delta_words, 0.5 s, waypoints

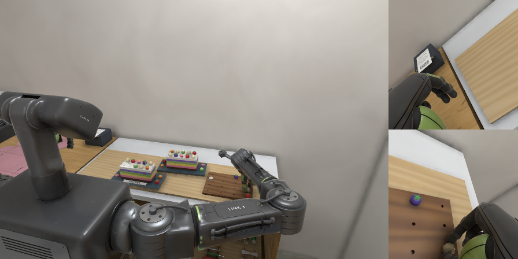R 235 649 821, -1 100 1, 70 0 71, 6, tips 15 31 124, 16 60 125, 6 44 71, -10 41 63, -22 39 57. L -578 524 915, 0 100 0, -26 0 -97, 69, tips 15 -5 124, 23 -89 125, 6 -88 125, -10 -40 66, -22 -39 60. Base. Camera 1536, 0 42 91, 100 -1 0

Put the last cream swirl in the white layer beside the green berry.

R left 1 up 14 close 6t501503499i501496499m500500498r500500499l501500499 L right 0 open 1t500500500i500500500m500500500r500500499l500500500 B500500500
